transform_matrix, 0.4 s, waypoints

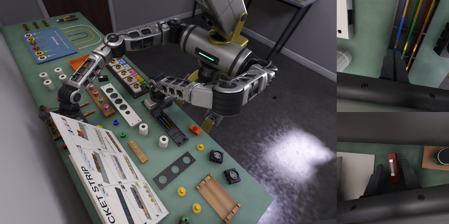R 695 -244 27, 49 18 -86, 12 -98 -13, 33. L 334 -71 28, 0 0 -100, -98 21 0, 2. Base. Camera 720 251 696, -51 -34 -79, -64 76 9
right matrix: 0.865 0.123 0.487 0.695 0.041 -0.983 0.176 -0.244 0.500 -0.133 -0.856 0.027; gripper: 0.033
left matrix: -0.209 -0.978 0.001 0.334 -0.978 0.209 0.001 -0.071 -0.001 0.000 -1.000 0.028; gripper: 0.002
base: 0.000 0.000 0.000

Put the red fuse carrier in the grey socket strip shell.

right gripper: 0.009
left matrix: -0.209 -0.978 0.010 0.335 -0.978 0.209 0.000 -0.072 -0.002 -0.009 -1.000 0.028; gripper: 0.013
